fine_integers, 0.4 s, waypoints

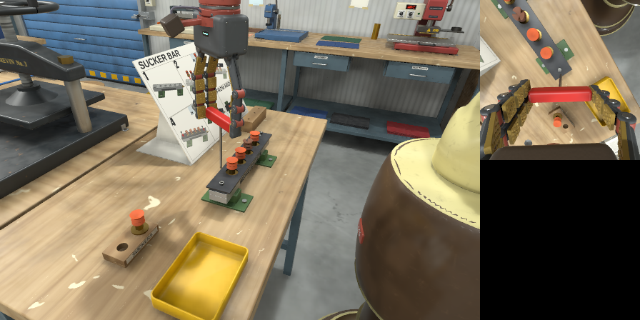R 520 66 220, 1 -1 -100, -76 65 -2, 89. Camera 368 554 445, 19 -83 -53, -97 -24 2
52033,6579,22029,-13017,28507,-301,8867

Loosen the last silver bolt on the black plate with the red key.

52007,6570,21764,-12820,28564,-351,7596
